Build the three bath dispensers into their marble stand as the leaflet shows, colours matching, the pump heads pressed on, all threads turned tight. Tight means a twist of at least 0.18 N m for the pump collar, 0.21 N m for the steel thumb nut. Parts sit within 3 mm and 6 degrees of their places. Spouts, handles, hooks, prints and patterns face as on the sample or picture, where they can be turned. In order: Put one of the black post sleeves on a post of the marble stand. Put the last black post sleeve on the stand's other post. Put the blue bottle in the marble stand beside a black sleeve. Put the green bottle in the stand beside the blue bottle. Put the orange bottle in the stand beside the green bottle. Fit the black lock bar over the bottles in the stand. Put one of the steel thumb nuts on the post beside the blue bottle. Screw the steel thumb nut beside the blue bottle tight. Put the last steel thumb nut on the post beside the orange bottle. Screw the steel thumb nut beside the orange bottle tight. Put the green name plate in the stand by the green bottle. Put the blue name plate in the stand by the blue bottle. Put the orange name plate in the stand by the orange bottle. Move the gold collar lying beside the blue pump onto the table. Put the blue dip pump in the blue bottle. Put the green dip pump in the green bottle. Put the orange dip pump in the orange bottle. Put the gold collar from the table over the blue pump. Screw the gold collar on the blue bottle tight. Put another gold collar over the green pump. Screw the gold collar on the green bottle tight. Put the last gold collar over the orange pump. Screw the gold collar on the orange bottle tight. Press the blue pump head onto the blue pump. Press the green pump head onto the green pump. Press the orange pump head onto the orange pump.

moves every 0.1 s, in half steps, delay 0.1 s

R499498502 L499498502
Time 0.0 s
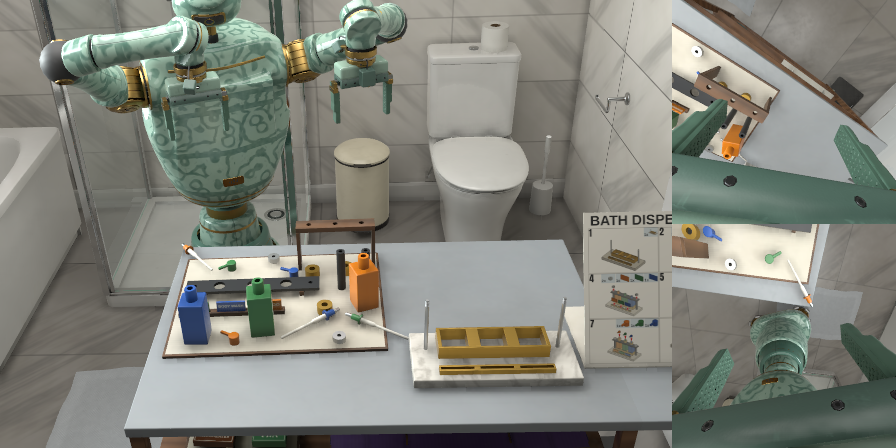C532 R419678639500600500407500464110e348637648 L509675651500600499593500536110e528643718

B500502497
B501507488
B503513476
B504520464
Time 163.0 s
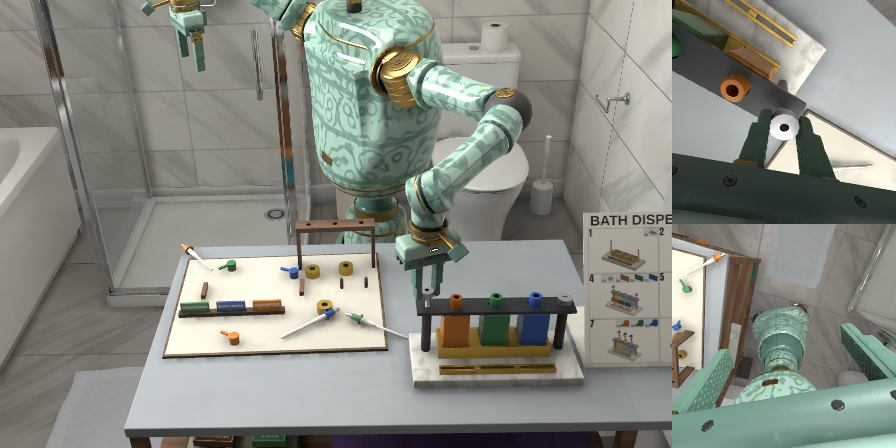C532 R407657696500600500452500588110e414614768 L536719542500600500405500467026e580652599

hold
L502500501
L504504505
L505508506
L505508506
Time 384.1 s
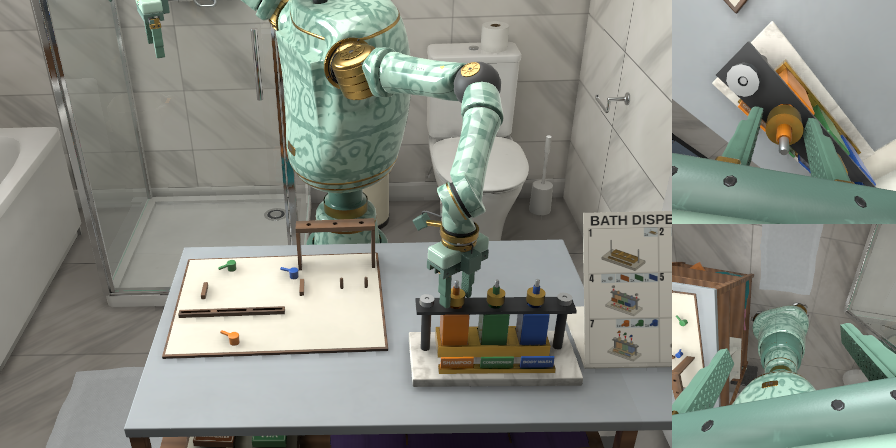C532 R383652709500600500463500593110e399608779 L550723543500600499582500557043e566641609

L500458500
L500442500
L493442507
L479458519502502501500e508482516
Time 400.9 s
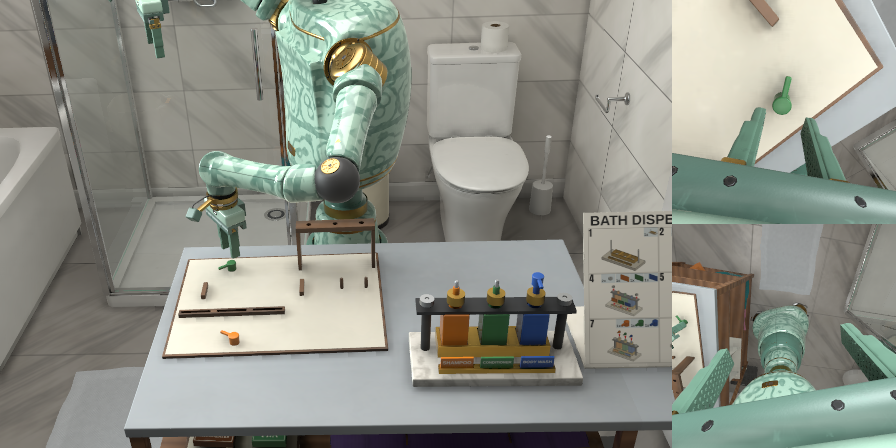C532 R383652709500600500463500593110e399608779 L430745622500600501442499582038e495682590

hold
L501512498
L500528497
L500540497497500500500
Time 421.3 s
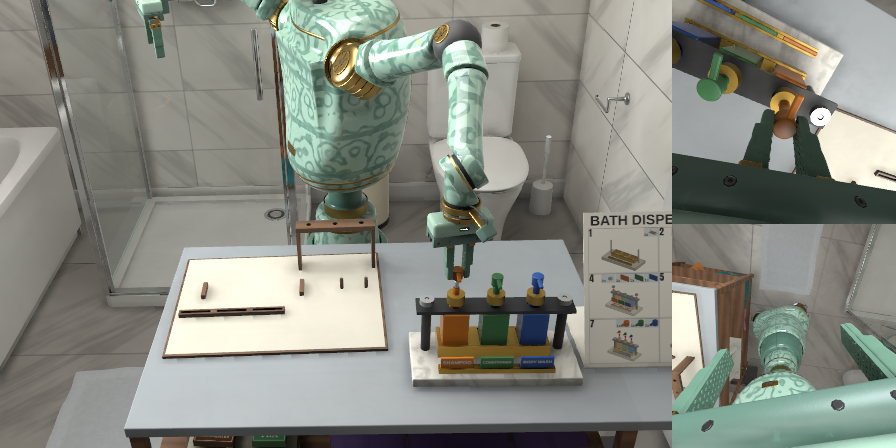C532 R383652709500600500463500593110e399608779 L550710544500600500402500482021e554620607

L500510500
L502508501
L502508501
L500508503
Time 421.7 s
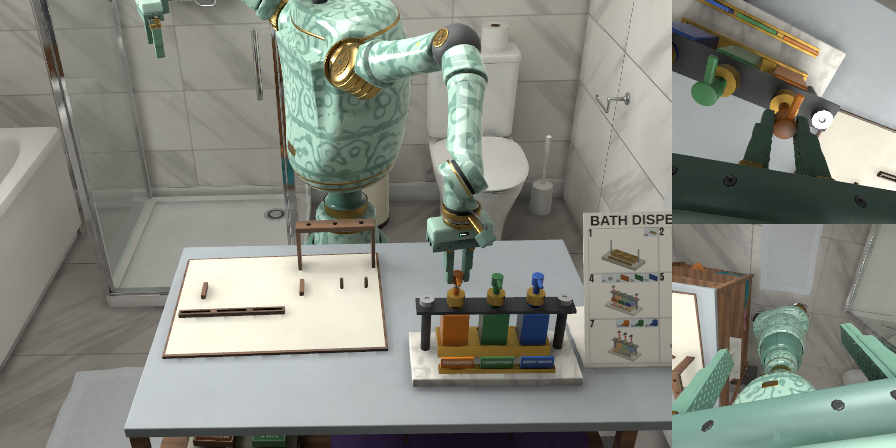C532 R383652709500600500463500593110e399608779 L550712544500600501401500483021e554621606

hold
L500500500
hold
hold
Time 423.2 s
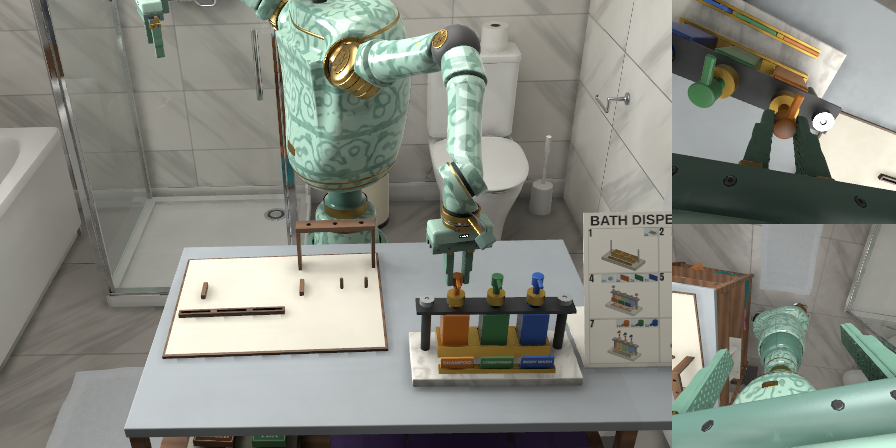C532 R383652709500600500463501593110e399608779 L550714544500600500401500483021e554622605

hold
hold
hold
L500522500
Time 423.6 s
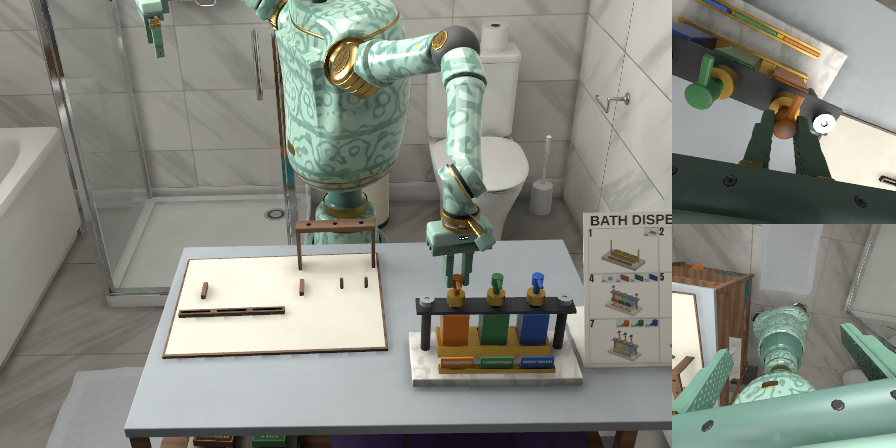C532 R383652710500600499463501593110e399608779 L550715544500600500402500483021e554623605

L500514500
L500506500
L500500500502500501510
hold
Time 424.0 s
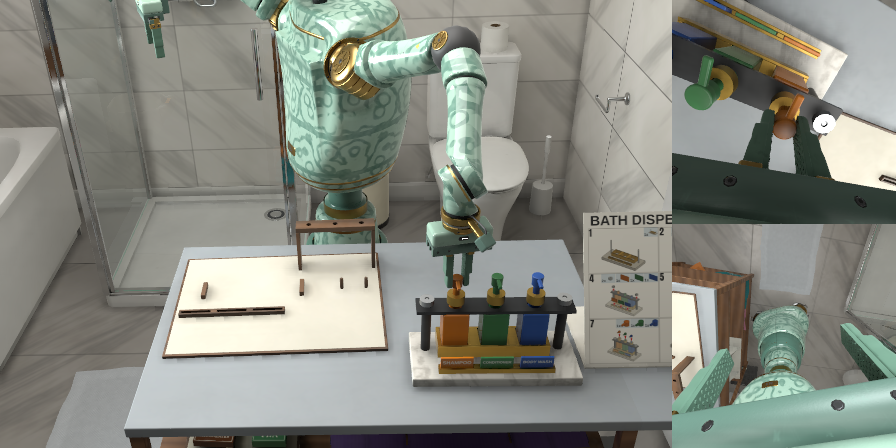C532 R383652709500600500463500593110e399608779 L550714544500600501401500483021e554622605

L500500503
L500498503
L500494500
L500484500
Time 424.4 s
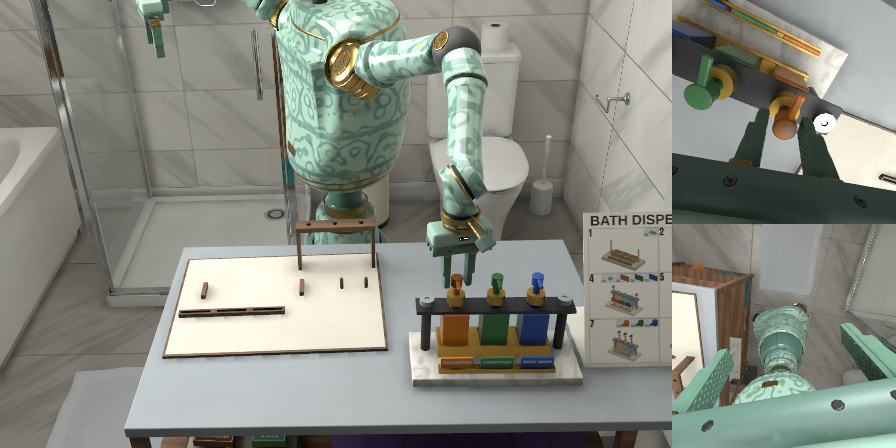C532 R383652709500600500463500593110e399608779 L550715544500600501401500483031e554622605

L500472500500500500539
L502468501
L501464506
L501452513
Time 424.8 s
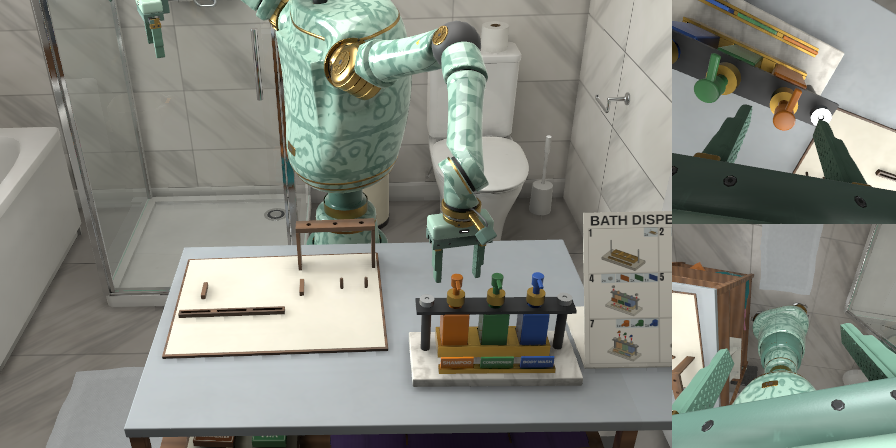C532 R383652709500600500463500593110e399608779 L550710544500600501402500483070e554620607

L500438524
L501434540
L500438552
L501450557
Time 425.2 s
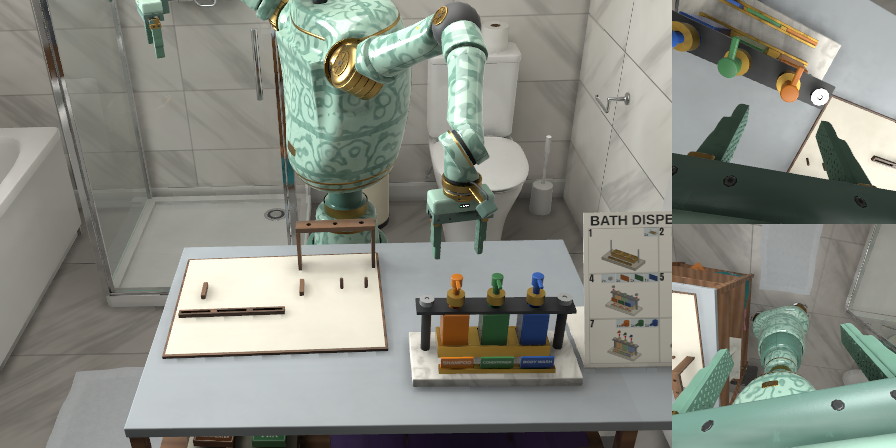C532 R383652709500600500463500593110e399608779 L550698549500600501401500483070e555611613

L501464554e513466551
L500478542e511478540
L500488527e505488523
L501494513e502494511
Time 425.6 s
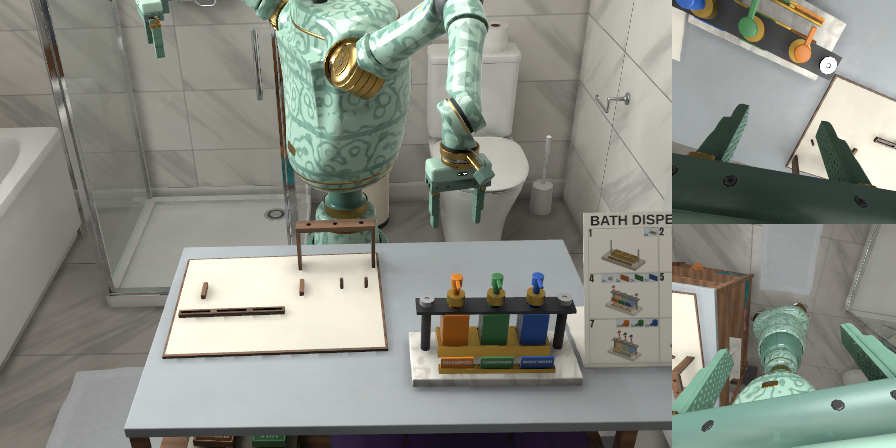C532 R383652709500600500463500593110e399608779 L550690559500600501401500483070e557603624

hold
hold
hold
hold
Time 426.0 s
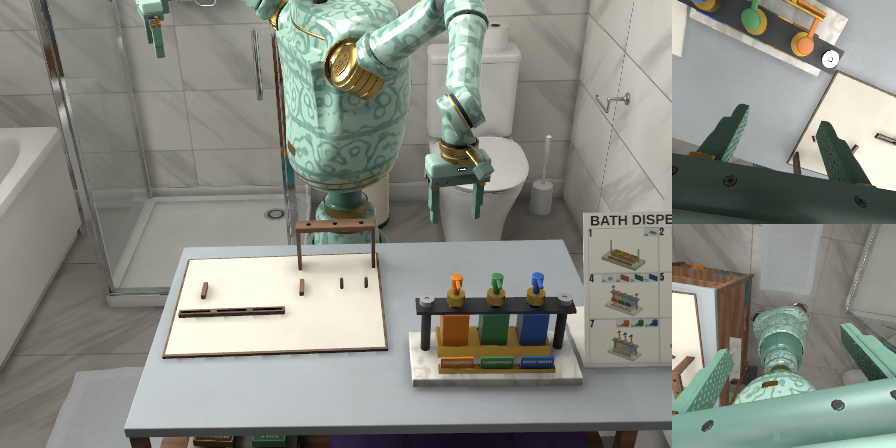C532 R383652709500600500463500593110e399608779 L550689561500600501401500483070e557602625

hold
hold
hold
hold
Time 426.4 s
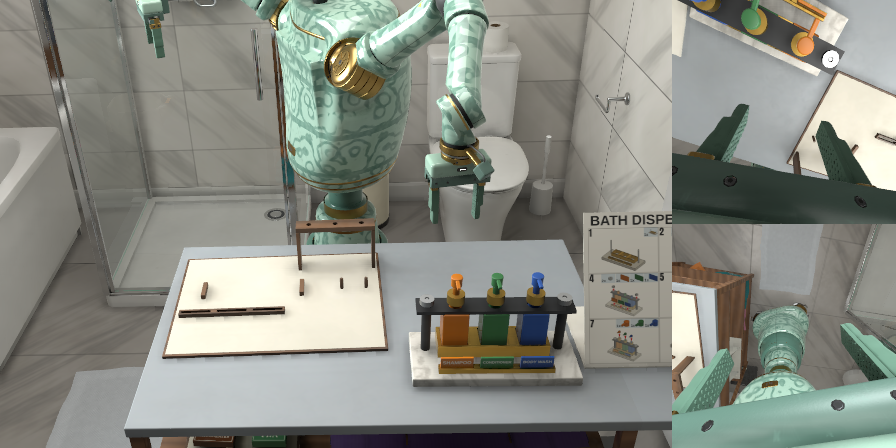C532 R383652709500600500463500593110e399608779 L550689561500600501401500483070e557602625

hold
hold
hold
hold
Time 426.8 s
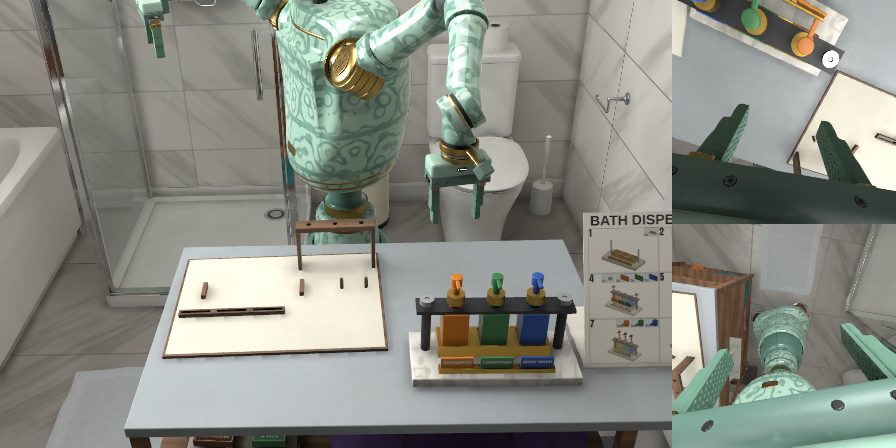C532 R383652709500600500463500593110e399608779 L550689561500600501402500483070e557602625

done
